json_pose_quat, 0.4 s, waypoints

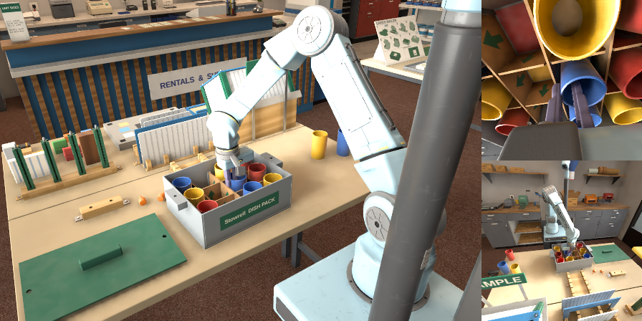R 529 115 91, -1 -2 -100, 7 -100 2, 14. Base. Camera -241 535 661, 75 -44 -50, -53 -85 -3
{"arm": {"position": [0.529, 0.115, 0.091], "rotation": [0.008, 0.999, 0.033, -0.006], "gripper": 0.014}, "base": [0.000, 0.000, 0.000]}

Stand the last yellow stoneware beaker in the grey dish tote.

{"arm": {"position": [0.535, 0.090, 0.141], "rotation": [0.008, 1.000, 0.012, -0.005]}}
